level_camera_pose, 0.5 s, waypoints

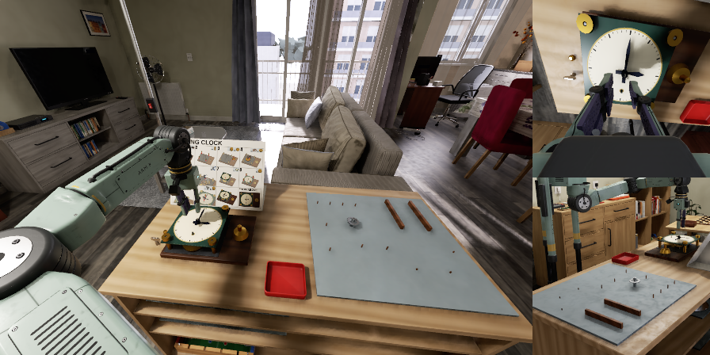R -251 456 498, 0 100 0, 100 0 2, 26. Base. Camera 606, 0 56 83, 100 0 0
R437614374500600500600500502026 B500500500

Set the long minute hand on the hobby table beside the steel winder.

R439618375500600500600500490026
